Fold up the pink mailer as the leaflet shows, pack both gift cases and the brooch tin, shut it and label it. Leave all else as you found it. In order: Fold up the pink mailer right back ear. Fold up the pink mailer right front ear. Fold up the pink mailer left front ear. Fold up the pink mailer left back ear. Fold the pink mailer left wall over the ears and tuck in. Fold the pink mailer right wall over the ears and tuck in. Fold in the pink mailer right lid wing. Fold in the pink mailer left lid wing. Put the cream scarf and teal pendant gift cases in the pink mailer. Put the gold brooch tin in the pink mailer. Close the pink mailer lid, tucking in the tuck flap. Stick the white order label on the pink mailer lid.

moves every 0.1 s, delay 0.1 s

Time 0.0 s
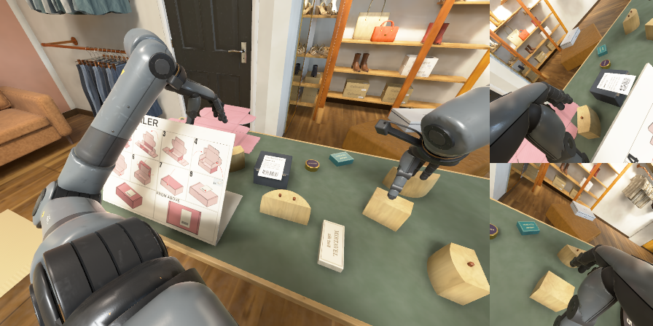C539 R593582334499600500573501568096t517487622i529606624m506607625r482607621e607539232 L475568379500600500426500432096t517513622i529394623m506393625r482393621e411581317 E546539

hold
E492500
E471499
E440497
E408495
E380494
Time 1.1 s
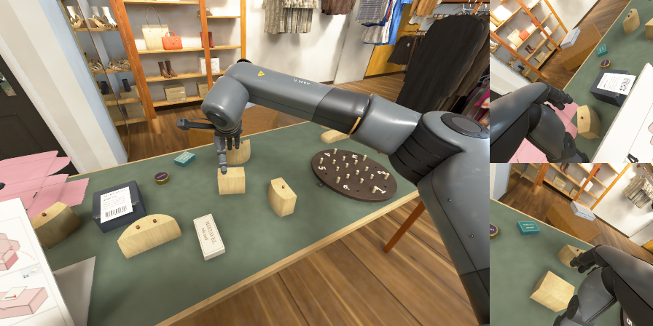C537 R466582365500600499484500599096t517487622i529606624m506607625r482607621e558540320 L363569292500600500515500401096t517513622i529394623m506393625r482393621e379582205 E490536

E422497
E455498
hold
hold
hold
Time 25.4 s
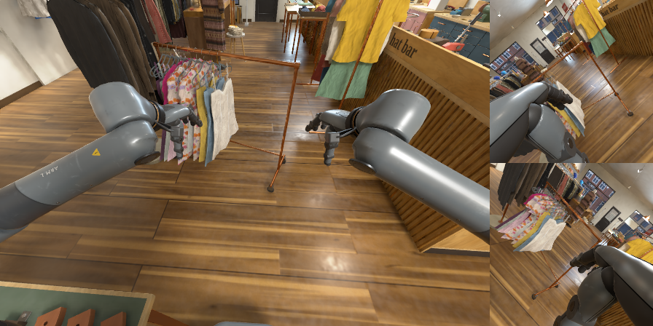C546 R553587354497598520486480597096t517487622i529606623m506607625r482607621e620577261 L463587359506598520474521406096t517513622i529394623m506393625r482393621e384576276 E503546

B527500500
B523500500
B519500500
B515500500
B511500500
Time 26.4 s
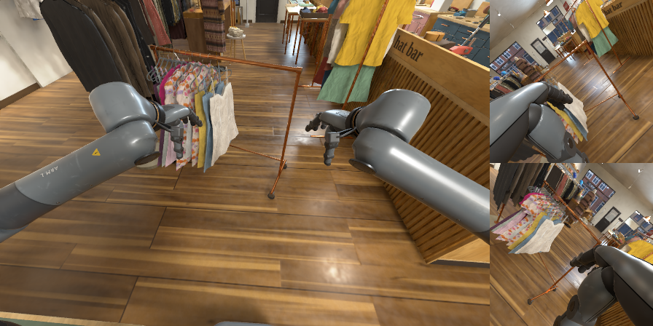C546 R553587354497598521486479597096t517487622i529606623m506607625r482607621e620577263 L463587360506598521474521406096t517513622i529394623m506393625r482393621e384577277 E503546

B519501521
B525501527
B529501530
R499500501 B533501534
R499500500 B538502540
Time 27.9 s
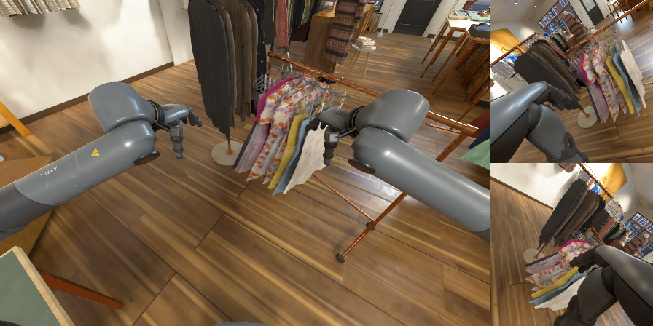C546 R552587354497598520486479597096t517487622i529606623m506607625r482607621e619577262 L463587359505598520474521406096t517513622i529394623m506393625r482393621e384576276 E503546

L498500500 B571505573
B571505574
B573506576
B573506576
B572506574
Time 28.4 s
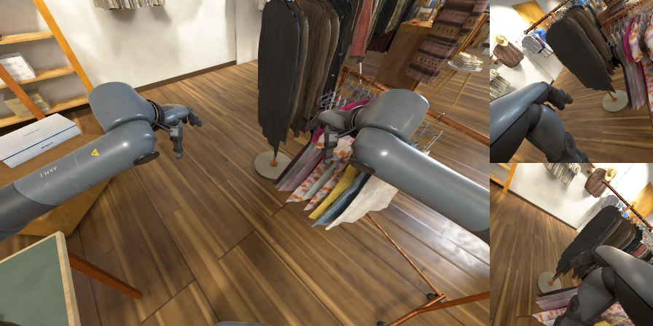C546 R552587354497598520486480597096t517487622i529606623m506607625r482607621e619577262 L462587359505598520474521406096t517513622i529394623m506393625r482393621e383576276 E503546

B572506573
B571506572
B570505571
B567505568
B565505567
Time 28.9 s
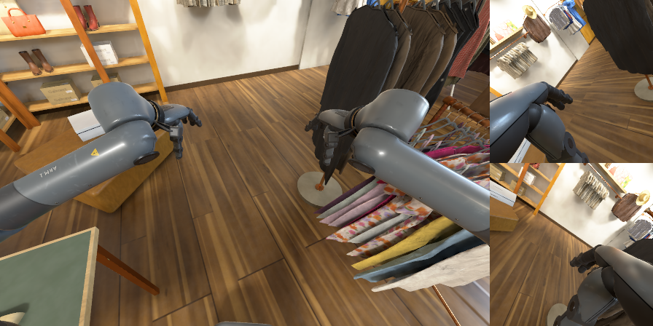C546 R552587354497598520486480597096t517487622i529606623m506607625r482607621e620577262 L462587359506598520474521406096t517513622i529394623m506393625r482393621e384576276 E503546

B563505565
B560504560
B557504556
B553504552
B550503548
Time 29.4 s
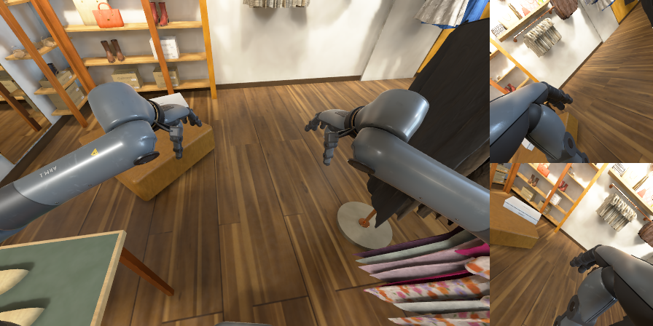C546 R552587354497598520486480597096t517487622i529606623m506607625r482607621e620577262 L462587359506598520474521406096t517513622i529394623m506393625r482393621e384576275 E503546

R500499498 B546503543
B541502538
L501499498 B537502534
B532501527
B527501523
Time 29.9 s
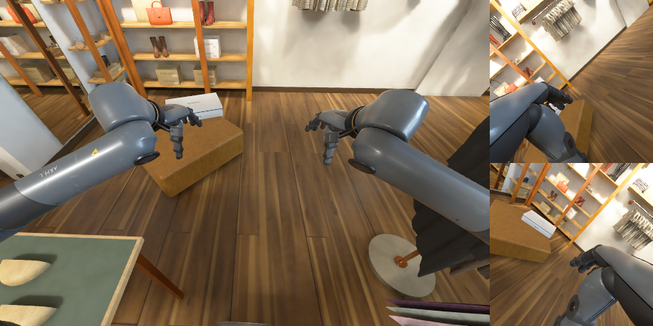C546 R553587354497598520486480597096t517487622i529606623m506607625r482607621e620577261 L463587359506598520474521406096t517513622i529394623m506393625r482393621e384576276 E503546

B522501517
R501499498 L501499498 B518501514
R501499498 L501499499 B513500509
B507500504
B504500501
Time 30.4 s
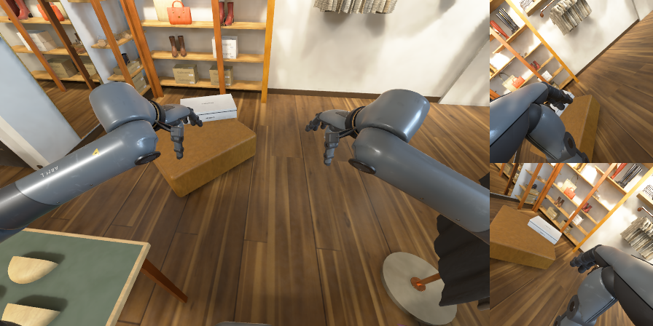C546 R553587354497598520486480597096t517487622i529606623m506607625r482607621e620577261 L463587359506598520474521406096t517513622i529394623m506393625r482393621e384576276 E503546

B512500501
B527500501
B540500499
B546500494
B544500494
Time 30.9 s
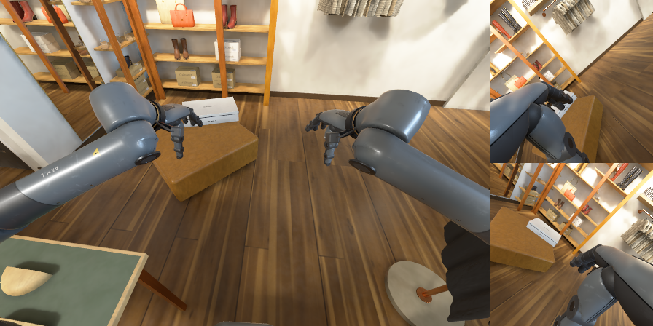C546 R553587354497598520486480597096t517487622i529606623m506607625r482607621e620577261 L463587360506598520474521406096t517513622i529394623m506393625r482393621e385576276 E503546

B534499493
B517499493
hold
hold
hold
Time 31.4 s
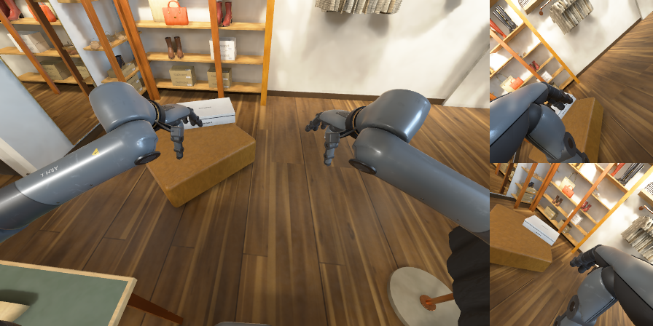C546 R553587354497598520486479597096t517487622i529606623m506607625r482607621e620577262 L463587360506598520474521406096t517513622i529394623m506393625r482393621e384577277 E503546

hold
hold
hold
hold
hold
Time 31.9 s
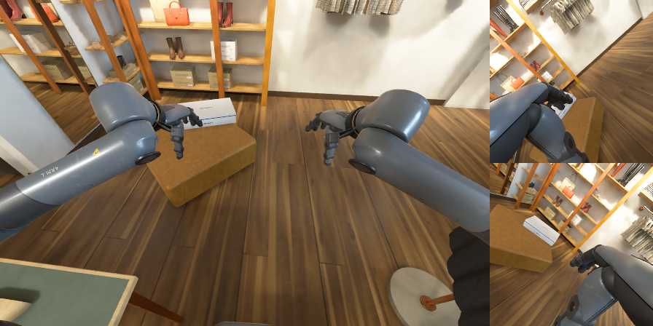C546 R553587354497598520486480597096t517487622i529606623m506607625r482607621e620577261 L463587359506598520474521406096t517513622i529394623m506393625r482393621e384576276 E503546

hold
B500500500
B507500500
B520500500
B534500499
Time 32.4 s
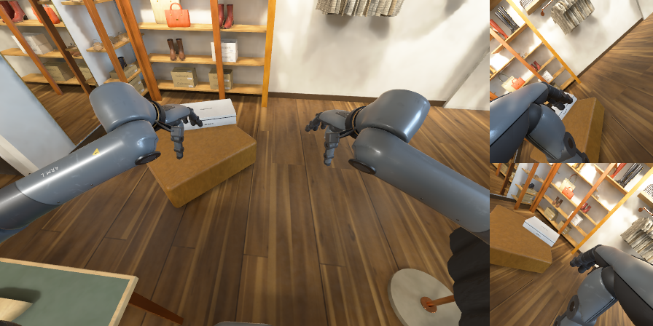C546 R553586354497598521486479597096t517487622i529606623m506607625r482607621e620577264 L463586360506598521474522406096t517513622i529394623m506393625r482393621e384577278 E503546

B541500499
B537500499
B524500500
hold
B504500505
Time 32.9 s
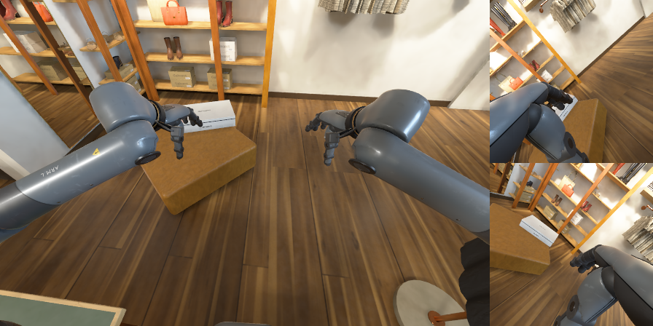C547 R553588353497598519486481597096t517487622i529606623m506607625r482607621e620577257 L463588358506598519474520406096t517513622i529394623m506393625r482393621e384576272 E503546

B508500511
B515500518
B521500524
B528501529
R499503505 L499503505 B533501534
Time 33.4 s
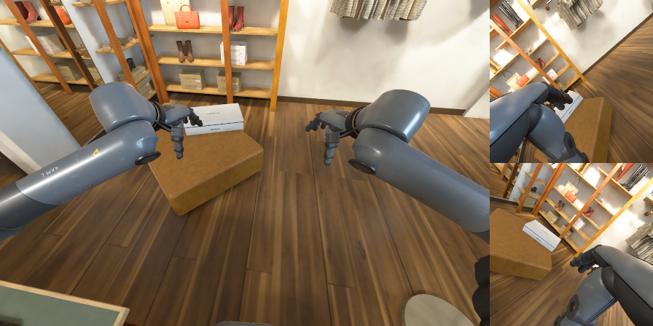C546 R553587354497598520486480597096t517487622i529606623m506607625r482607621e620577261 L463587359505598520474521406096t517513622i529394623m506393625r482393621e384576275 E503546

R498498497 B538501538
B541502543
L499500500 B545502548
B551503553
R499502504 B554503555
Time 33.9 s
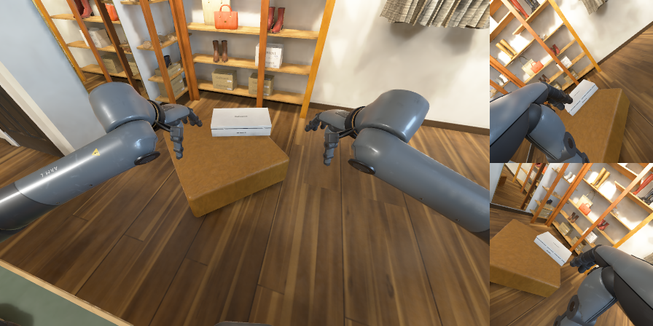C546 R553587354497598520486479597096t517487622i529606623m506607625r482607621e620577262 L463587360506598521474521406096t517513622i529394623m506393625r482393621e384577277 E503546

B558503559
B561503562
R498499500 B564504566
B567505570
L498501501 B569505571
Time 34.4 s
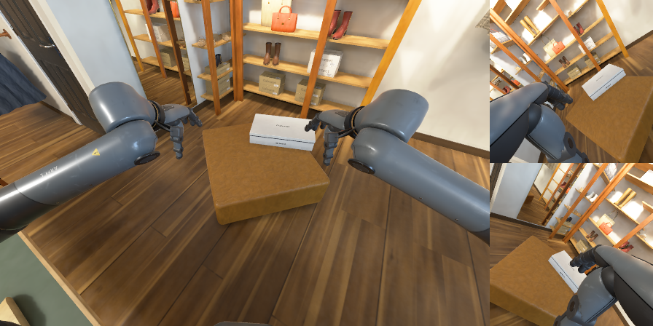C546 R552587354497598520486479597096t517487622i529606623m506607625r482607621e619577263 L463587360505598520474521406096t517513622i529394623m506393625r482393621e384576277 E503546

B570505570
B571505572
B572505573
B572505574
B571505574
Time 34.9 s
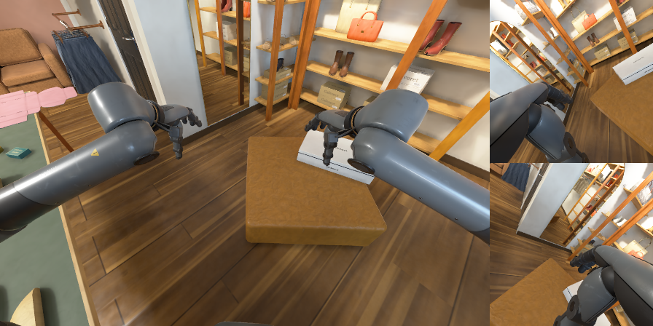C546 R552587354497598520486480597096t517487622i529606623m506607625r482607621e619577262 L462587359505598520474521406096t517513622i529394623m506393625r482393621e384576276 E503546

B572506574
B571505572
B569505569
B567505568
B565505567
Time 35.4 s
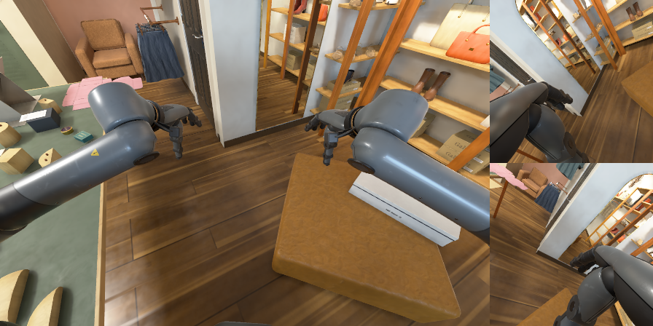C546 R552587354497598520486480597096t517487622i529606623m506607625r482607621e619577262 L462587359506598520474521406096t517513622i529394623m506393625r482393621e384576275 E503546

B563505563
B560504559
B557504556
B552504552
B549503549
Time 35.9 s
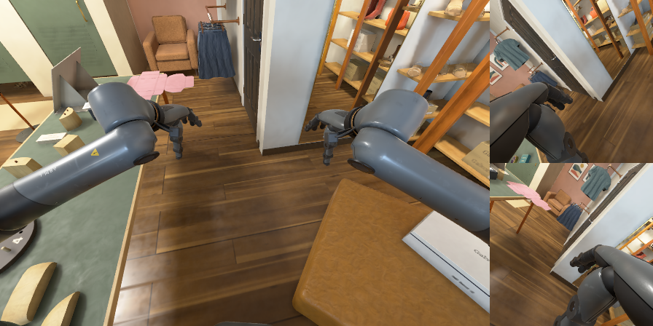C546 R552587354497598520486480597096t517487622i529606623m506607625r482607621e620577262 L462587359506598520474521406096t517513622i529394623m506393625r482393621e384576275 E503546

L500499498 B544503542
R500499498 B539502537
B534502531
B529502525
R501499498 B524501520
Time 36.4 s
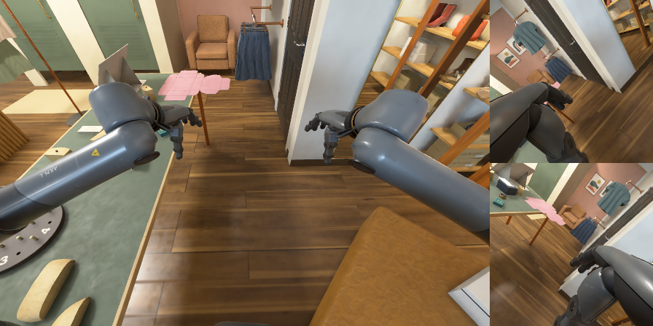C546 R552587354497598520486480597096t517487622i529606623m506607625r482607621e620577262 L463587359506598520474521406096t517513622i529394623m506393625r482393621e384576275 E503546

L501499499 B519501513
R501499498 B513501508
B507501505
B504501502
B509501501
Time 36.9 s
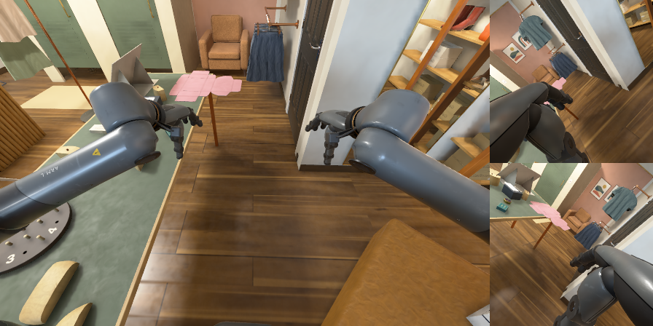C546 R553587354497598520486480597096t517487622i529606623m506607625r482607621e620577262 L463587360506598520474521406096t517513622i529394623m506393625r482393621e384577276 E503546

B520501501
B532501499
B543500493
B552500490
B558499490
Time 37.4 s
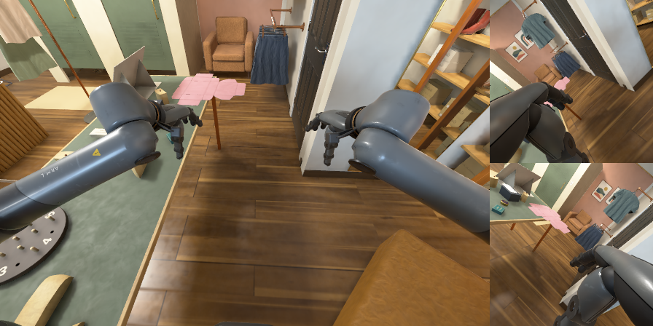C546 R553587354497598520486480597096t517487622i529606623m506607625r482607621e620577262 L463587360506598520474521406096t517513622i529394623m506393625r482393621e384577276 E503546

B562499490
B562498491
B560498493
B556498495
B548498497
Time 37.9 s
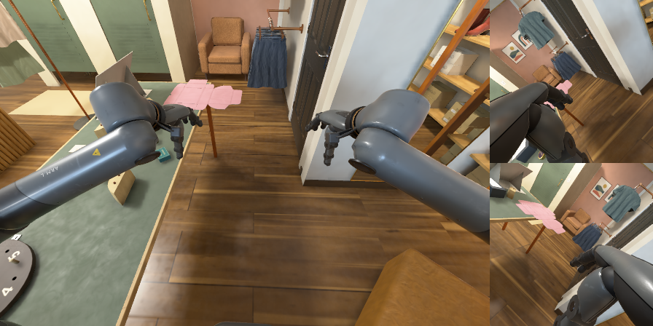C546 R553587354497598520486480597096t517487622i529606623m506607625r482607621e620577261 L463587359506598520474521406096t517513622i529394623m506393625r482393621e384576275 E503546

B539498498
B528498499
B516498500
hold
hold
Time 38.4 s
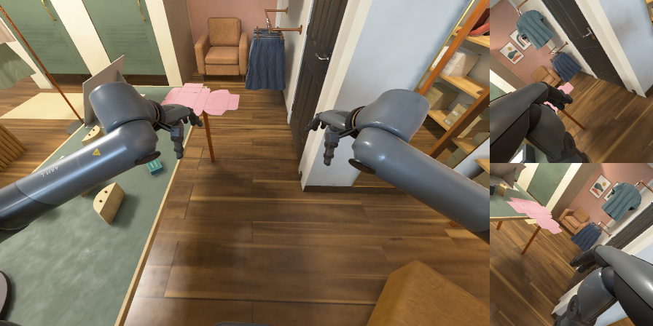C546 R553587354497598520486480597096t517487622i529606623m506607625r482607621e620577261 L463587359506598520474521406096t517513622i529394623m506393625r482393621e384576275 E503546

hold
hold
hold
hold
hold
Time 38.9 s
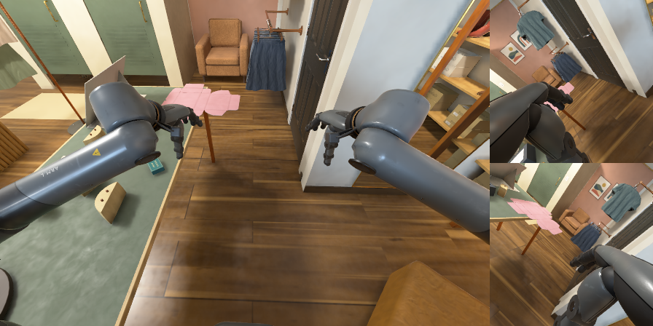C546 R553587354497598520486480597096t517487622i529606623m506607625r482607621e620577261 L463587359506598520474521406096t517513622i529394623m506393625r482393621e384576276 E503546

hold
B500500500
B503500500
B508500500
B514500501
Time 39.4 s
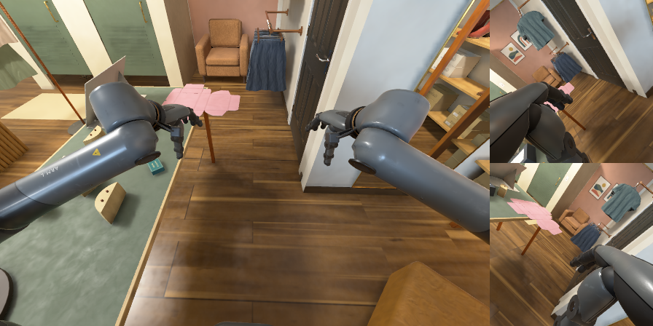C546 R553587354497598521486479597096t517487622i529606623m506607625r482607621e620577263 L463587360506598521474521406096t517513622i529394623m506393625r482393621e384577277 E503546

B519500503
B525500504
B531500505
B537501506
B542501507
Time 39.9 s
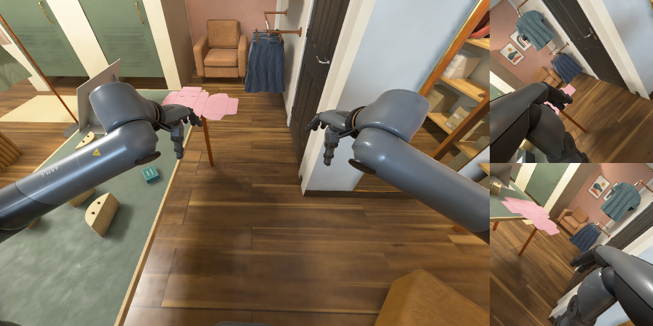C546 R553587354497598521486479597096t517487622i529606623m506607625r482607621e620577262 L463587360506598521474521406096t517513622i529394623m506393625r482393621e384577277 E503546

B546501506
B551501504
B555501504
B559501504
B561501503
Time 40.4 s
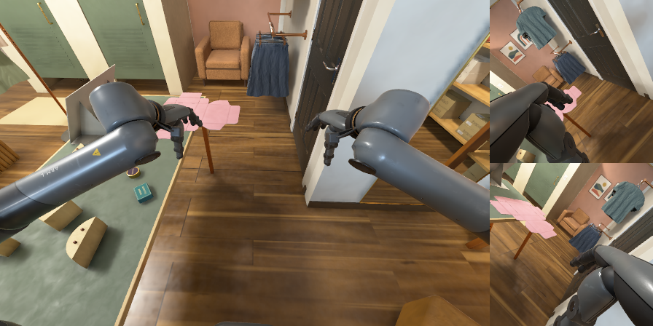C546 R553587354497598520486479597096t517487622i529606623m506607625r482607621e620577262 L463587360506598520474521406096t517513622i529394623m506393625r482393621e384577277 E503546

B564501503
B568501502
B569501502
B570501501
B571501501
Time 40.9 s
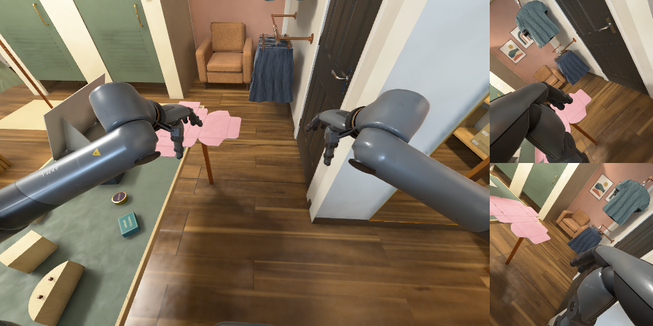C546 R553587354497598520486479597096t517487622i529606623m506607625r482607621e620577262 L463587360506598520474521406096t517513622i529394623m506393625r482393621e384577276 E503546

B572501501
B573501501
B571500501
B570500500
B570500501
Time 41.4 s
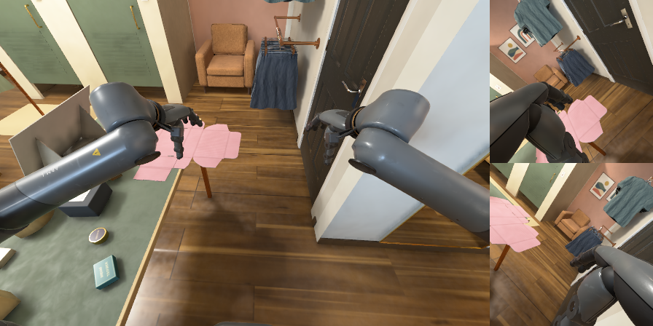C546 R553587354497598520486480597096t517487622i529606623m506607625r482607621e620577262 L463587360506598520474521406096t517513622i529394623m506393625r482393621e384577276 E503546

B567500502
B565500502
B562500503
B558501503
B555501502
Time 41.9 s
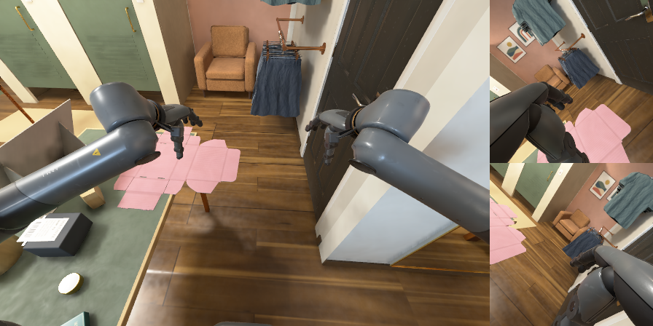C546 R553587354497598520486480597096t517487622i529606623m506607625r482607621e620577261 L463587359506598520474521406096t517513622i529394623m506393625r482393621e384576276 E503546

B551500500
B546500499
B540500501
B536500502
B532500501
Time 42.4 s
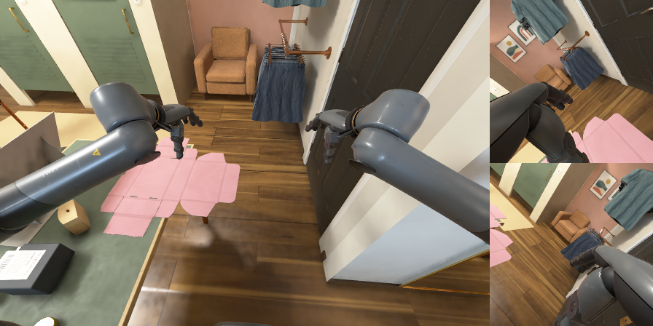C546 R553587354497598520486480597096t517487622i529606623m506607625r482607621e620577259 L463587359506598520474521406096t517513622i529394623m506393625r482393621e384576274 E503546

B525500501
B519500501
B514500501
B508500500
B502500501
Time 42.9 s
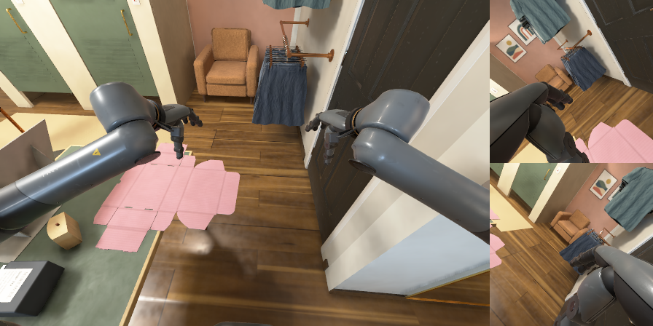C546 R553587354497598520486480597096t517487622i529606623m506607625r482607621e620577261 L463587359506598520474521406096t517513622i529394623m506393625r482393621e384576276 E503546

B500500503
B500500507
B500500512
B500500517
B500500521
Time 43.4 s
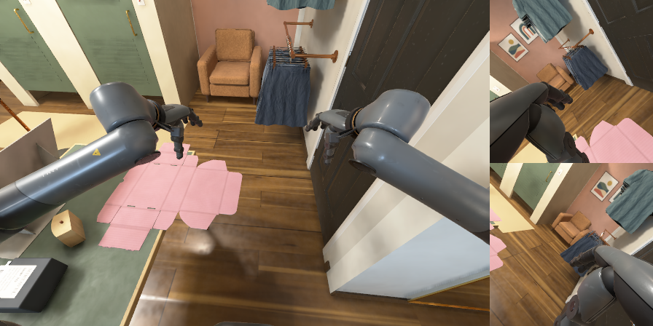C546 R553587354497598520486480597096t517487622i529606623m506607625r482607621e620577262 L463587360506598520474521406096t517513622i529394623m506393625r482393621e384577276 E503546

R499500500 B500500525
L499500499 B500500528
B500500531
B500500535
R499500500 B500500538
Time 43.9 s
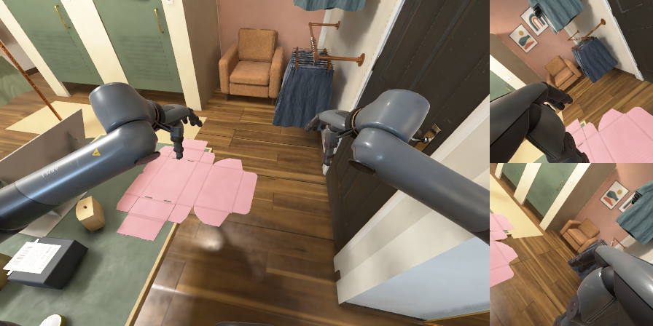C546 R553587354497598520486480597096t517487622i529606623m506607625r482607621e620577262 L463587360506598520474521406096t517513622i529394623m506393625r482393621e384577276 E503546

B500500542
B500500546
L499499499 B500500550
B500500553
B500500556
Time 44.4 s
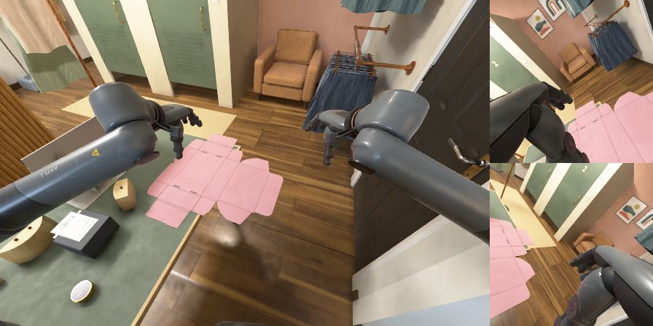C546 R552587354497598520486480597096t517487622i529606623m506607625r482607621e620577262 L463587359506598520474521406096t517513622i529394623m506393625r482393621e384576276 E503546

B500500559
B500500562
R499499500 L499500500 B500500564
B500500568
B500500571
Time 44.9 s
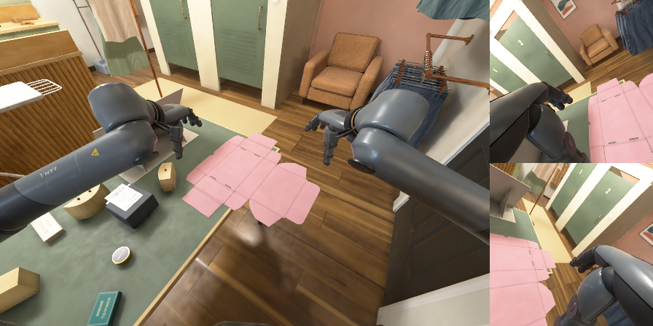C546 R552587354497598520486480597096t517487622i529606623m506607625r482607621e620577262 L462587359506598520474521406096t517513622i529394623m506393625r482393621e384576276 E503546

B500500573
B500500575
B500500577
B500500580
B500501581
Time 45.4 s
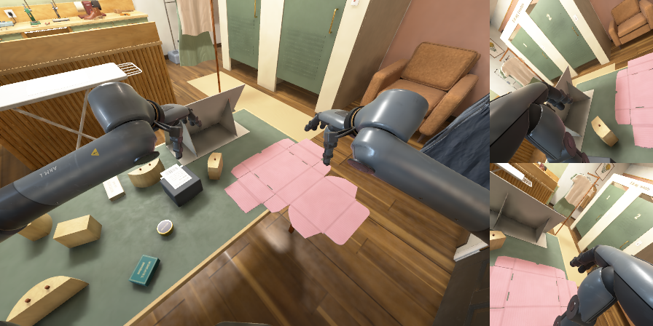C546 R552587354497598520486480597096t517487622i529606623m506607625r482607621e620577262 L462587359506598520474521406096t517513622i529394623m506393625r482393621e384576276 E503546

R499500500 B500501583
B500501584
B500501586
B500501587
B499501586
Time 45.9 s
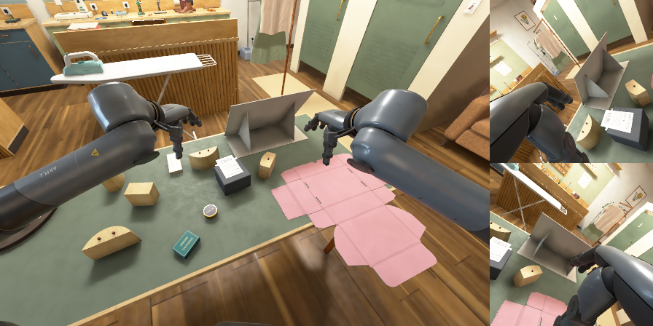C546 R552587354497598520486480597096t517487622i529606623m506607625r482607621e620577262 L462587359506598520474521406096t517513622i529394623m506393625r482393621e384576276 E503546

B499501586
B500501588
B500501589
L499500500 B500501588
B500501588
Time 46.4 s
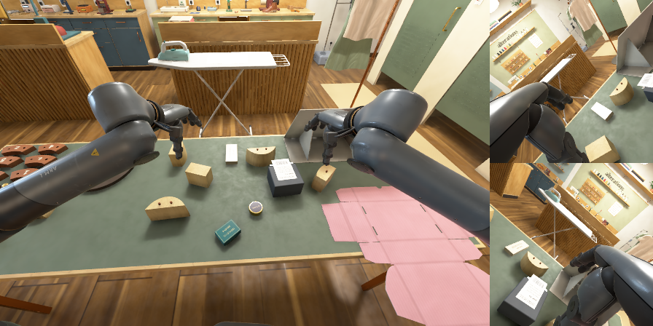C546 R552587354497598520486480597096t517487622i529606623m506607625r482607621e620577262 L462587359506598520474521406096t517513622i529394623m506393625r482393621e384576276 E503546

B500501588
B499501587
B499501586
B499501586
B499501584
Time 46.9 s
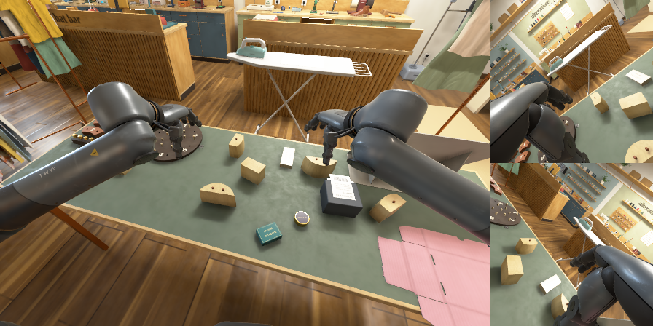C546 R552587354497598520486480597096t517487622i529606623m506607625r482607621e620577262 L462587359506598520474521406096t517513622i529394623m506393625r482393621e384576276 E503546

B499501583
B500501581
B500501579
B499501577
B499501575
